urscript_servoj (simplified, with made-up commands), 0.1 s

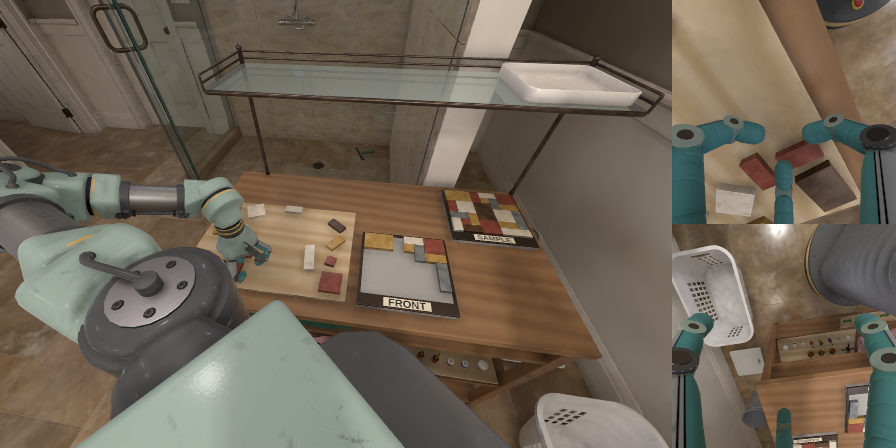R joints 90 59 -77 130 -124 124 119, 366 -264 235, 0 0 -100, 0 100 0, 142, tips 0 -82 147, 71 41 147, -71 41 147. L joints 88 114 -116 128 -130 80 -146, 168 510 51, 0 -1 -100, -78 -63 1, 39, tips 0 27 133, 24 -14 133, -24 -14 132. Torso joints 326. Base. Head 47 46. Camera 77 60 622, 47 51 -72, 73 -68 0
right: servoj([1.5782, 1.0322, -1.3409, 2.2768, -2.1729, 2.1728, 2.0699])
right: rq_move(0)
right: set_thumb([0.000, -0.082, 0.147])
right: set_index([0.071, 0.041, 0.147])
right: set_middle([-0.071, 0.041, 0.147])
left: servoj([1.5360, 1.9872, -2.0273, 2.2402, -2.2658, 1.3977, -2.5563])
left: rq_move(184)
left: set_thumb([0.000, 0.027, 0.133])
left: set_index([0.024, -0.014, 0.133])
left: set_middle([-0.024, -0.014, 0.132])
set_torso([0.326])
set_base([0.000, 0.000, 0.0000])
set_head([0.8236, 0.7977])

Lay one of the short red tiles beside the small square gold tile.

right: servoj([1.5793, 1.0306, -1.3420, 2.2738, -2.1734, 2.1739, 2.0679])
left: servoj([1.5078, 2.0818, -2.0147, 2.1702, -2.2268, 1.3555, -2.7153])
left: rq_move(183)
left: set_middle([-0.024, -0.015, 0.132])
